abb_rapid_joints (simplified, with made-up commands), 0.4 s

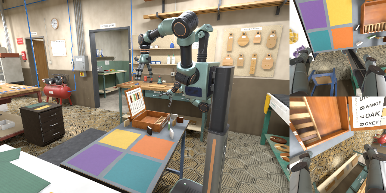R joints -5 6 134 4 -91 4, 477 -256 1011, 62 0 -79, 79 0 62, 126, tips 0 -75 146, 12 74 147, -12 74 147. L joints 19 146 127 -33 78 -70, 312 318 1330, 0 1 -100, 0 -100 -1, 126, tips 0 75 145, 12 -74 147, -12 -74 147. Torso joints 793. Base. Camera -315 1170 1458, 58 -78 -24, -81 -59 0
T_ROB_R: MoveAbsJ [-5.4,5.8,134.5,4.2,-90.8,4.0], v10, fine, tool0;
T_ROB_R: g_MoveTo 126.1;
T_ROB_R: Set_thumb [0.0,-74.9,145.6];
T_ROB_R: Set_index [11.5,73.7,146.7];
T_ROB_R: Set_middle [-11.5,73.7,146.7];
T_ROB_L: MoveAbsJ [18.9,145.5,126.6,-33.2,78.3,-69.8], v10, fine, tool0;
T_ROB_L: g_MoveTo 126.1;
T_ROB_L: Set_thumb [0.0,75.2,145.4];
T_ROB_L: Set_index [11.5,-74.1,146.5];
T_ROB_L: Set_middle [-11.5,-74.1,146.5];
Set_torso [792.7];
Set_base [0.0,0.0,0.0];

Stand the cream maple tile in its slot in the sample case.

T_ROB_R: MoveAbsJ [-5.3,5.7,134.6,4.1,-91.3,3.9], v400, fine, tool0;
T_ROB_R: Set_index [11.5,73.6,146.8];
T_ROB_R: Set_middle [-11.5,73.6,146.8];
T_ROB_L: MoveAbsJ [19.2,145.2,126.7,-33.4,78.5,-69.6], v300, fine, tool0;
Set_base [24.7,81.7,5.3];
